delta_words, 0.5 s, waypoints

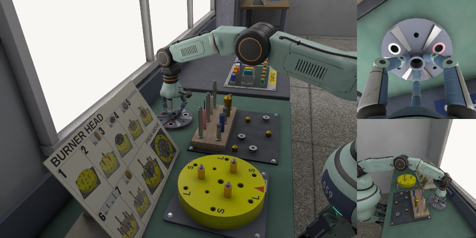R -51 565 996, 0 100 1, -95 0 -32, 32, tips 0 -24 146, 22 12 146, -20 12 146. Base. Camera 1448, -3 51 86, 100 5 0

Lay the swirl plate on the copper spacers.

R right 7 up 110 near 20 cw 29 close 16t500525487i470484480m531483479 B500500500
